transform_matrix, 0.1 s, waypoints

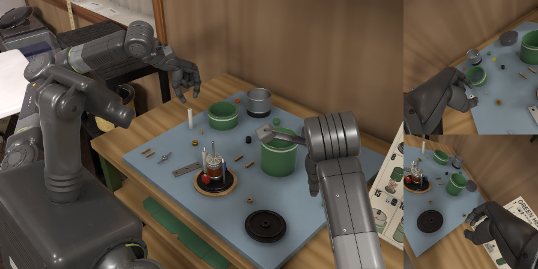R 449 -278 185, 0 1 -100, 88 47 0, 14, tips 15 32 124, 24 61 126, 6 61 125, -10 40 66, -21 39 59. L 539 207 151, -1 -17 -99, -100 5 1, 14, tips 15 -26 124, 16 -66 125, 6 -44 74, -10 -40 66, -21 -39 59. Base. Camera -84 -587 745, 52 62 -59, 74 -67 -6
right matrix: -0.474 0.880 -0.001 0.449 0.880 0.474 0.007 -0.278 0.007 0.002 -1.000 0.185; gripper: 0.014; thumb: 0.015 0.032 0.124; index: 0.024 0.061 0.126; middle: 0.006 0.061 0.125; ring: -0.010 0.040 0.066; little: -0.021 0.039 0.059
left matrix: -0.052 -0.999 -0.015 0.539 -0.984 0.054 -0.171 0.207 0.172 0.006 -0.985 0.151; gripper: 0.014; thumb: 0.015 -0.026 0.124; index: 0.016 -0.066 0.125; middle: 0.006 -0.044 0.074; ring: -0.010 -0.040 0.066; little: -0.021 -0.039 0.059
base: 0.000 0.000 0.000

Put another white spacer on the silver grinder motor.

right matrix: -0.466 0.885 -0.001 0.449 0.885 0.466 0.003 -0.279 0.003 0.000 -1.000 0.184; gripper: 0.015; thumb: 0.015 0.031 0.124; ring: -0.010 0.040 0.067; little: -0.021 0.039 0.060
left matrix: -0.005 -1.000 -0.002 0.554 -0.999 0.005 -0.038 0.232 0.038 0.002 -0.999 0.122
base: 0.000 0.000 -0.001
